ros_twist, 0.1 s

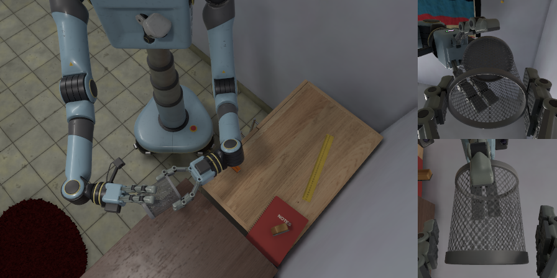R 690 80 331, 11 99 -1, 0 1 100, 104. L 671 98 329, 55 -83 8, 83 55 0, 79. Camera 845 210 1139, -38 1 -92, 0 100 1

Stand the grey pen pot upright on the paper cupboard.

right_twist: {linear: {x: -0.018, y: -0.173, z: 0.001}, angular: {x: 0.00, y: 0.00, z: 0.00}}
right_gripper: {position: 0.104}
left_twist: {linear: {x: 0.000, y: 0.000, z: 0.000}, angular: {x: 0.00, y: 0.00, z: 0.00}}
left_gripper: {position: 0.059}
